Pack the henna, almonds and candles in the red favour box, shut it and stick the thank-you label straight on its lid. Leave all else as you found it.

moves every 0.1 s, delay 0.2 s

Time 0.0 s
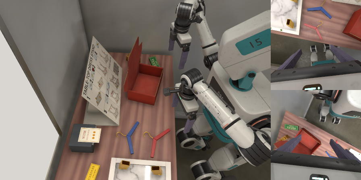C551 R555700461500600500526500404128e581664524 L555720386500600500473500596128e598667326

hold
R500498500 L500498500
R500494500e500494500 L500494500e500494500
R500489500e500488500 L500489500e500488500
R500485500e500484501 L500485500e500483500
R500480500e500481500 L500480500e500481500
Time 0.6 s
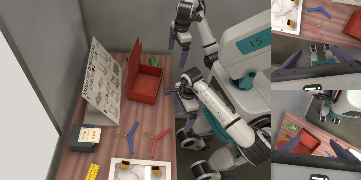C551 R555698461500600500526500404128e581663524 L554718386500600500473500596128e598666326

R500476500e500479498 L500475500e500479501
R500476500e500479498 L500476500e500479501
R500478500e500479499 L500478500e500480501
R500481500e500480500 L500481500e500480500
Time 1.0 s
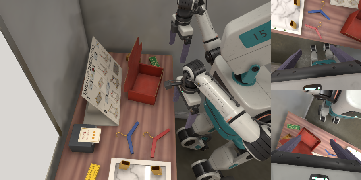C551 R555689461500600500526500404128e581655524 L554708386500600500473500596128e598657327

R500481500e500481501 L500482500e500480500
R500480500e500481500 L500481500e500480500
R500481500e500481500 L500481500e500481500
R500481500e500481500 L500480500e500481500
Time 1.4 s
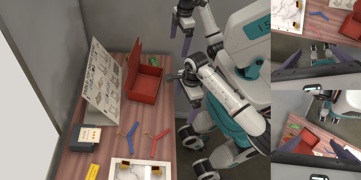C551 R555679461500600500526500404128e581646524 L554700386500600500473500596128e598648327

R500482500e500481500 L500481500e500481500
R500481500e500481500 L500481500e500481500
R500481500e500481500 L500482500e500481500
R500481500e500481500 L500482500e500481500
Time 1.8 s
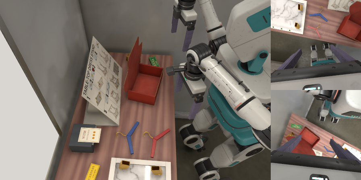C551 R555671461500600500527500404128e581637524 L555691386500600500473500596128e598640327

R500482500e500481500 L500481500e500481500
R500482500e500481500 L500481500e500481500
R500481500e500481500 L500482500e500481500
R500481500e500481500 L500481500e500481500
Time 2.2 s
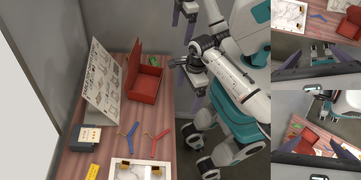C551 R555662461500600500526500404128e581628524 L554682386500600500473500596128e598631327

R500481500e500481500 L500480500e500481500
R500482500e500481501 L500482500e499481499
R500485500e499482502 L500486500e499481498
R500491500e499487502 L500491500e499486498
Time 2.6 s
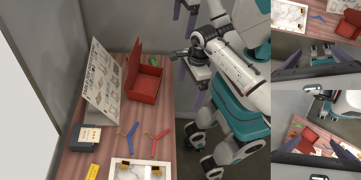C551 R555654461500600500527500404128e581620524 L555674386500600500473500596128e598622327

Re500494501 L500496500
R500499500
hold
hold
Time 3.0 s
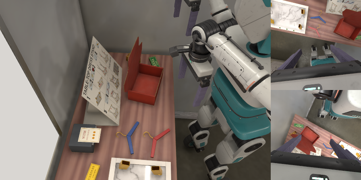C551 R555651461500600500526500404128e581614525 L554670386500600500473500596128e598617326

hold
B503500504
B511500517
B520501531
B524501538
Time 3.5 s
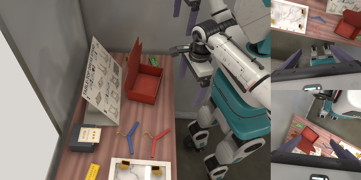C551 R554650460500600499528500404128e580614524 L554670385500600500472500596128e598617326

B519500531
B509500515
hold
B500500500
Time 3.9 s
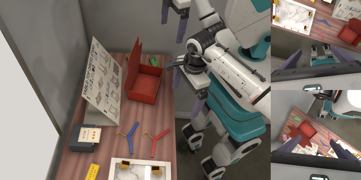C551 R541651448500600500537500407128e562614515 L549671373500600501463500593128e599617319

B501500502
B503500505
B504500507
B505500508
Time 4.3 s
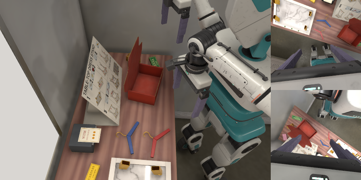C551 R542650448500600500537500407128e560614514 L550670373500600500462500593128e600617319

B506500509
B507500510
B507500511
B508500512
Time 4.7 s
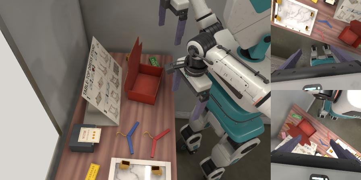C551 R539650445500600500540500408128e556614511 L549670370500600500460500592128e600617317

B508500513
B509500514
B509500515
B510500516
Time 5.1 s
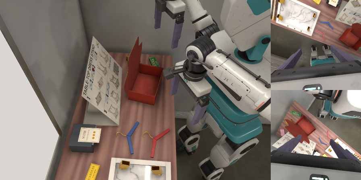C551 R535650440500600500543500410128e549614507 L547670366500600500456500590128e601617315

B510500516
B510501516
B510501516
B511500517
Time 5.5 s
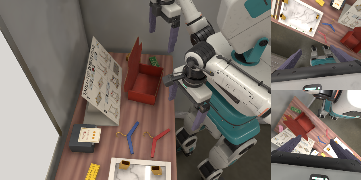C551 R530650433500600500548500412128e541614502 L546670360500600500452500588128e602617312

B511500517
B510500517
B510500516
B510500515
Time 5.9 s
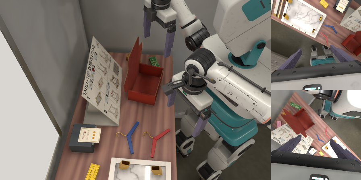C551 R525650426500600500552500415128e533614495 L545670354500600500447500585128e603617309

B510500515
B509500515
B508500514
B508500513
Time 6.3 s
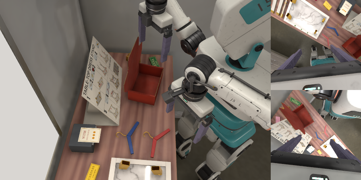C551 R521650420500600500556500417128e525614488 L544670348500600500444500583128e605617306

B508500512
B507500511
B506500510
B505500509
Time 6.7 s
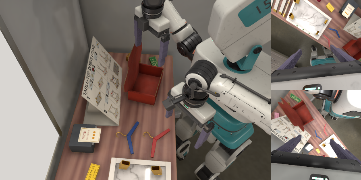C551 R517650413500600500559500420128e519614482 L544670343500600500440500580128e606617303

B505500507
B504500506
B503500504
B502500503
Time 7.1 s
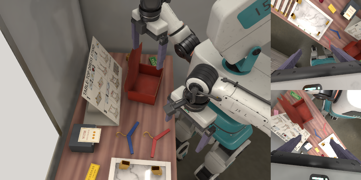C551 R515650409500600500562500421128e515614478 L544670340500600500438500578128e607617302

hold
hold
hold
hold
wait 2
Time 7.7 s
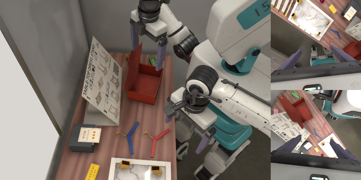C551 R515650408500600500562500422128e514614477 L544670339500600500437500578128e607617301

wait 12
B500500497
B501500488
B502500474
L499500501 B504500460
B505500449
R500500501 B506500440
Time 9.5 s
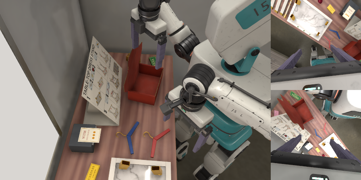C551 R515650412500600500559500419128e516614480 L541670341500600500441500580128e603617301

R500500501 B506499433
R500500501 B506499429
B506500429
L500500501 B506500432
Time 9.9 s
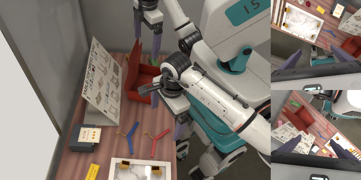C551 R515650427500600500543500410128e529614494 L528670353500600500456500590128e581617302

B506500437
L500500500 B505500446
B504500457
B502499469
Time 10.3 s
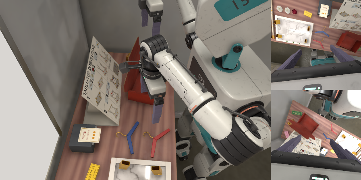C551 R519650445500600499523500403128e547614508 L516670370500600500476500597128e558617309

B501499483
R500500499 L500500498
L500500498
hold
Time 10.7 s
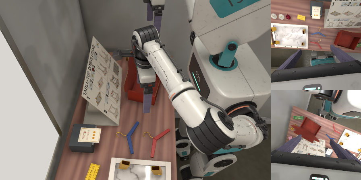C551 R523650453500600499513499401128e557614513 L512670379500600500486500599128e547617314

hold
hold
R498502502500502500460 L498502499500499500460
R494505504500504500460e495507504 L497504497500498500460
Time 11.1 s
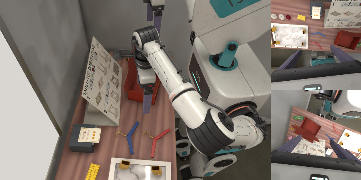C551 R522650453500600500513500401128e556614513 L512670379500600500486500599128e547617314

R490510508499508500460e491512508 L496506497500498500460
R485513512499512500500 L495507498500498500500
R482516516498515500473 L493509496500496500500
R480518518498517499500 L492512493500494500461
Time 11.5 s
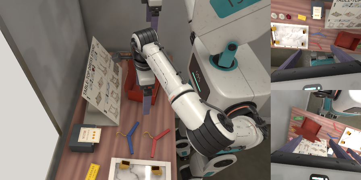C551 R520653455500600499506499400110e554617514 L511672378500600500484500599128e547617313

R478518520499518499500 L491514493500494500500
R477518520499518500500e495519511 L489516493500494500500
R478518521499518500500e495520511 L487517492500493500500
R479517522499518500500e498516510 L487518491500492500500
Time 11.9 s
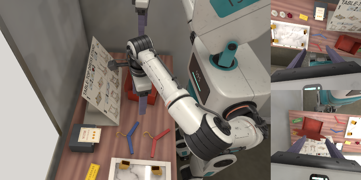C551 R511660463501600497481497402083e553623519 L507677375500600500476500597079e546620311

R479516522499518500500e500513509 L486520490500492500500
R479517521499518500500e501511508 L486521490500492500500
R479517522499518500500 L486520490500491501500
R479517522499518500500 L486520490500491501500
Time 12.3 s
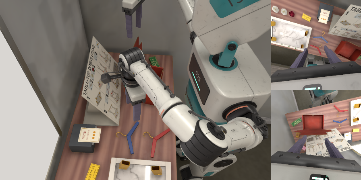C551 R501668472500600494454495411083e551631524 L502685371501600500465500594073e544623309

R479517522499517500500 L486520490500492500500
R479516522499517500500e497514505 L486520490500492500500
R480517521499518500500e497514505 L486520490500492500500
R481517521499518500500 L486520491500491500500
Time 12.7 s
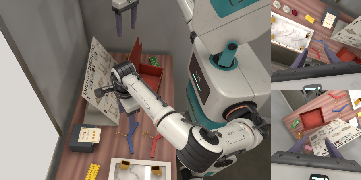C551 R492676482499600492432494427083e551636526 L495694367500600500453500588073e541627308

R481517521499518500500 L486520490500491501500
R481518521499518501500 L486520490499492501500e496506501
R482518520499518501500 L486520490500492500500e496506502
R482518520499518500500 L486519491500492500500
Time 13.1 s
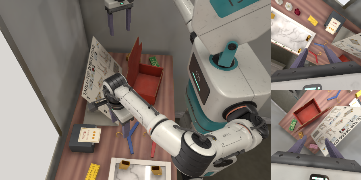C551 R483684492497600491414493450083e550641528 L489704363500600500442500581073e539632307

R482519519499518500500 L486520490500492500500
R483520518499517501500 L486520490500492500500
R483521518499517501500 L486520491500491501500
R484521518499518500500 L486520491500491501500
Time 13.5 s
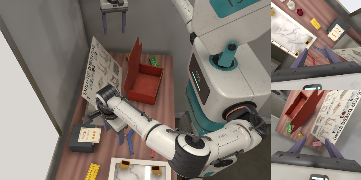C551 R475692501495599490403492476083e548644528 L483713358500600500432500573073e537635307

R485521517498518500500e496513502 L486520490500492500500
R485522516498518501500e497515503 L486520490500492500500
R486524516499518501500 L486520490500492500500
R486524515499518501500 L486520490500492501500
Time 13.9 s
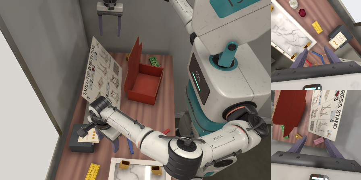C551 R468701509492599489400492503083e546648529 L476722354500600500423500563073e534641308

R487526514498518501500 L486520490499491501500
R488527514498518501500 L486520491500491500500
R489528515498518500500e495513500 L486520491500492500500
R490529513498518500500e495513500 L486520490500492500500
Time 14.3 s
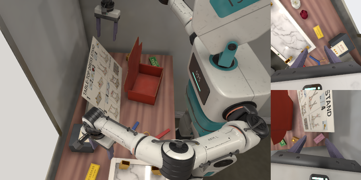C551 R462713516488599490405492531083e544652529 L470731349500600500415500552073e531646309

R490530513499517501500e496507499 L487520490500492501500
R491531513499517501500e494506498 L487519491500492501500
R492532512498518500500 L487518491500492500500
R493534512498518500500 L487517492500493500500
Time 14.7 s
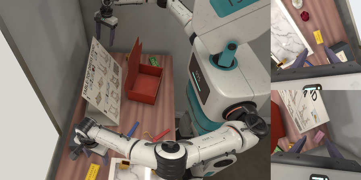C551 R457726522485598491418493556083e542656528 L464740345500600500409500541073e528653311

R494535511498517501500 L489515493500494501500
R495533511499516501500 L491513494499495501500e496507508
R497528509499514500500 L492511494499495500500
R498523507499511500500 L492510495500496500500
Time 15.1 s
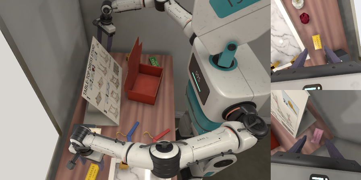C551 R454741527483598492436496577083e539661527 L458748341500600500405500531073e526660315

R499513504 L495507497
R499503501500501500500 L499502499500499501500
R500499500
hold
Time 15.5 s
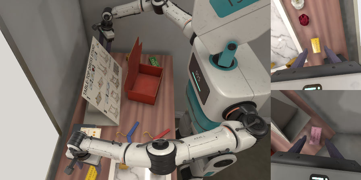C551 R453751530482598493449497586083e537663526 L455752339501600500403500525073e524663318

R500501500 L500501500
R499504500 L500504501
R499509499 L500509501
R498516499 L500516500
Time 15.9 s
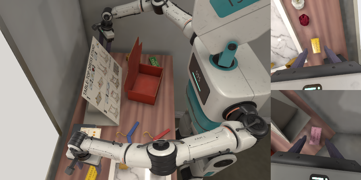C551 R453751530482598493449497586083e536664526 L456752339500600500403500525073e524663317

R497522498500501500500 L500522500
R497525498 L500525500500499500500
R497524499 L499524501
R498519499 L500520500
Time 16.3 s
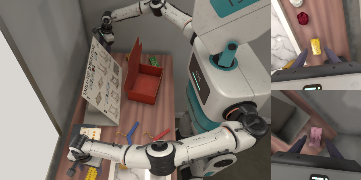C551 R452758530482598493450497586083e534666524 L456759339500600500403500525073e524667319

R499514500 L500514500
R499507500 L500507500
L500502500
R500500500
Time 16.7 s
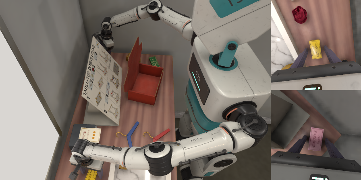C551 R451767530482598493450497587083e531671522 L456767339500600500403500524073e523673321

R500500500500500500465 L500500500500500500463
hold
L500500500
hold
hold
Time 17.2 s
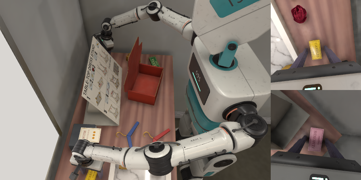C551 R451767529482598493450497587083e531671521 L456768339500600500403500524069e523674321

hold
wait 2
R500496500 L500497500
R500491500 L500495500
R501483500 L500492500
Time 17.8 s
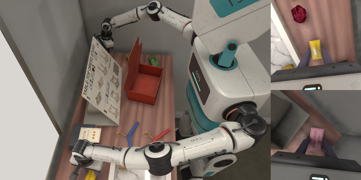C551 R451767529482598493450497587054e531671521 L456768339500600500403500524042e523674321

R501476500 L500489500
R502469500500501500500 L500486500e499488499
R502464500 L500485500
R503460501500501499500 L501482500
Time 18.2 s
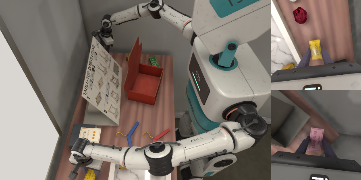C551 R451760529482598494450497587054e533668523 L455765339500600500403500524042e524672320

R504457501500501498500 L501480500500501499500
R506454502500502498500 L503481499500503499500
R507452502500502497500 L505482499500504500500
R511450501501502496500 L507484497500505500500
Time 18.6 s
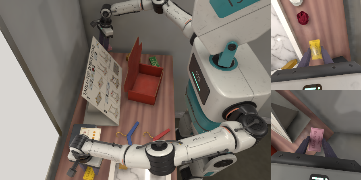C551 R453743530483598494451497587054e537662526 L456757339500600500403500525042e524666319

R514449499501503494500 L508485497500507500500
R517452494501504493500 L510487497500509500500
R519455487502504493500 L512489496500510500500
R521460477502503495500 L514490495500511499500
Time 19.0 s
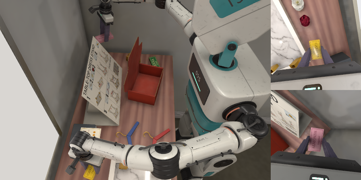C551 R457720530488599495455499589054e540655527 L459750338500600500406500533042e526660314

R521466468501503496500 L515491495500511499500e509488487
R519472462501503497500 L514491496500512500500e509486488
R516476456500503499500 L514491496500512500500e510490486
R513480452499503501500e504488498 L515491495500512499500e510493486
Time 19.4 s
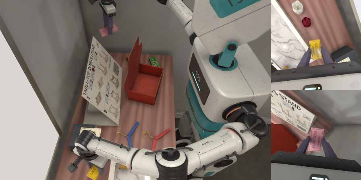C551 R466702521496600498460500592054e543650527 L464745336500600500412500548042e530655307

R511482451499502502500e502487496 L515491495500512499500e510493487
R509483450499502503500e498488494 L515491495500512499500e511493487
R508484449499502503500e495488492 L514490495500512500500e511493487
R506485448499502503500e492486489 L514491495501512500500e511493487
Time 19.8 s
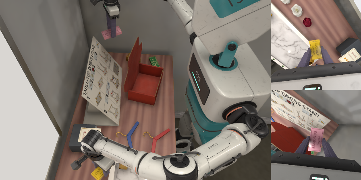C551 R472693500494600499464499593054e544645526 L471741334500600500423500564042e534651301

R504485448499502503500e490483486 L514491495500512499500
R502485448498502504500 L515491496500512499500
R501486448499501504500 L514491496500512500500
R500487448499501503500 L514491495500512500500
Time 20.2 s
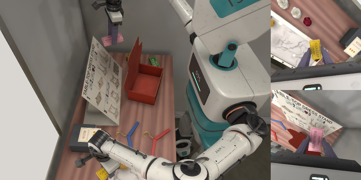C551 R475686477489599499467497594054e541638521 L477737332500600500436500577042e539648296

R499488448499502502500 L515491495500512500500
R496489448499502503500e485479468 L514491495500512499500
R495490448 L513491496500511499500
R494490450499501502500 L513492496500510500500
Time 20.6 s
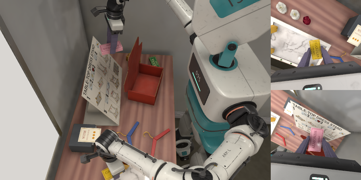C551 R475680454484599499470497595054e534630511 L484733330499600500452500588042e545646290

R493492452499501502500 L511493496500509500500
R493493460499501501500 L509494497500508500500
R494495470499501501500 L508495498500507499500
R497498484 L505497499
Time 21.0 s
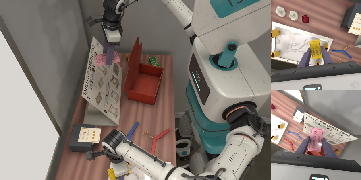C551 R473676432481598499472496596054e526623494 L489729328500600500467500594042e550645286

L502499500500501500500
hold
hold
hold
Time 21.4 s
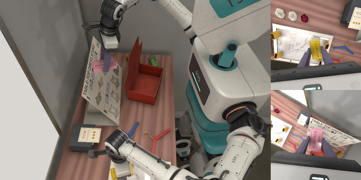C551 R471674423481598498473497596054e524621487 L492728328500600500473500596042e551645285

B497500493
B491500480
L500499501 B485500466
B480501454
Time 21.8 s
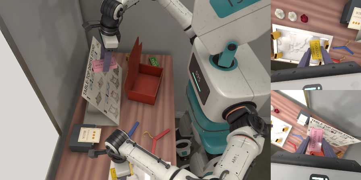C551 R471675424481598498474497596054e525621488 L491728328500600500474500597042e551645285

L500499502 B475502444
R501499501 B471502437
B470502432
B469502429
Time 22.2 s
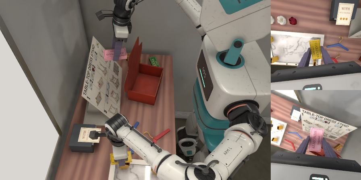C551 R484675442481598501487497599054e546621498 L490728345500600500487500599042e544645294

B469502429
B470502432
B473501438
B477501447
